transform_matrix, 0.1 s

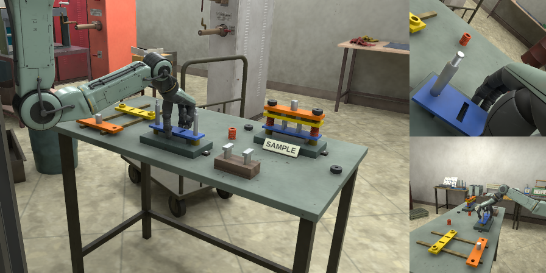R 436 206 59, 0 -1 -100, 74 67 -1, 57, tips 20 16 149, 31 91 150, 8 91 150, -13 51 69. Base. Camera 218 -998 507, 24 90 -36, 97 -24 4
matrix: -0.674 0.738 -0.002 0.436 0.738 0.674 -0.006 0.206 -0.003 -0.005 -1.000 0.059; gripper: 0.057; thumb: 0.020 0.016 0.149; index: 0.031 0.091 0.150; middle: 0.008 0.091 0.150; ring: -0.013 0.051 0.069
base: 0.000 0.000 0.000

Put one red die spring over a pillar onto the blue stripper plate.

gripper: 0.060; thumb: 0.020 0.017 0.149; index: 0.030 0.095 0.150; middle: 0.008 0.095 0.150; ring: -0.013 0.048 0.077
